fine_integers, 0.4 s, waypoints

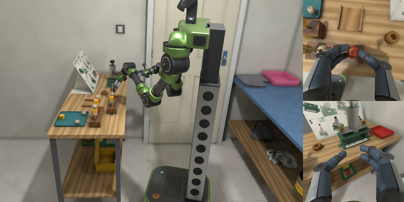R 502 -555 121, 93 -14 -34, -15 -99 0, 32, tips 0 -26 146, 12 24 147, -12 24 147. L 581 -212 118, 51 20 -83, 25 -96 -8, 22, tips 0 20 145, 12 -18 146, -12 -20 146. Base. Camera -45 1581 904, 16 -89 -42, -98 -20 4
50240,-55516,12076,24991,-1836,17465,3213,0,-2558,14591,1152,2352,14689,-1152,2378,14662,58140,-21189,11839,-28569,-3328,-8382,2173,0,1960,14496,1152,-1814,14643,-1152,-2032,14613,0,0,0

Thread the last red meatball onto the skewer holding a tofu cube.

50231,-55516,12079,24995,-1837,17461,3216,0,-2564,14587,1151,2362,14683,-1152,2388,14657,58113,-21227,11673,-28580,-3319,-8390,1902,0,1772,14477,1151,-1651,14608,-1151,-1947,14565,-1,-1,-3
